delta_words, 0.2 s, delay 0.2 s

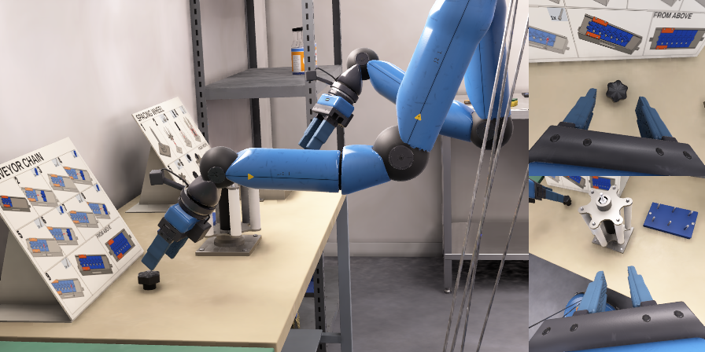R 87 309 1911, -59 78 -22, -35 0 94, 36. L -220 449 1555, -57 78 25, 40 0 91, 65. Base. Camera 517, -1 19 98, 100 5 0

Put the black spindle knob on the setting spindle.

R right 0 L left 16 down 28 away 8 B500500500
